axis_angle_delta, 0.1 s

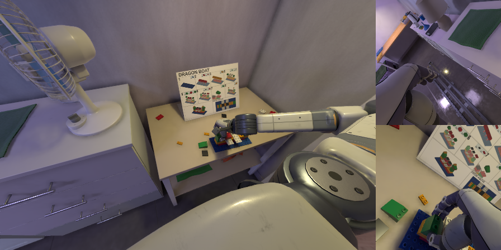R 382 -373 78, 0 0 -100, 97 -25 0, 28, tips 15 24 124, 24 67 125, 7 67 125, -10 42 56, -22 42 51. L 323 242 522, -5 4 -100, -45 -89 -2, 96, tips 15 12 123, 21 -106 124, 4 -106 125, -13 -107 122, -28 -104 102. Base. Head -29 48. Camera 119 -38 601, 58 -33 -74, -49 -87 0

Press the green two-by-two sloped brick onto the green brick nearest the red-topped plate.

right position: -0.1 -0.1 0.0; rotation: -0.17 0.89 -0.42 0.1; gripper: 3.6; thumb: 0.0 -0.5 0.0; index: 0.0 0.5 0.0; middle: 0.0 0.5 0.0; ring: 0.0 -0.1 0.0; little: 0.0 0.0 0.0
left position: 0.0 0.0 0.0
head: 0.1 0.0
